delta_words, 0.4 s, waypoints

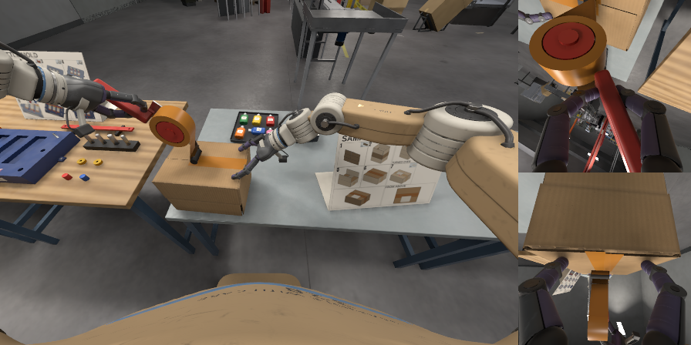R -66 425 377, -75 65 8, -10 0 -99, 104, tips 0 -60 146, 0 61 146. L -320 263 411, 36 70 62, -90 44 3, 17, tips 0 20 147, 0 -14 143. Base. Head 0 52. Camera 637, 0 79 61, 100 0 0

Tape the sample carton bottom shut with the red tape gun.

R right 1 down 9 near 2 tipright 1 close 3t500501500i500496501 L left 49 down 5 away 5 cw 1 tipleft 3 close 16t500465480i500536481 B500500500 E499500
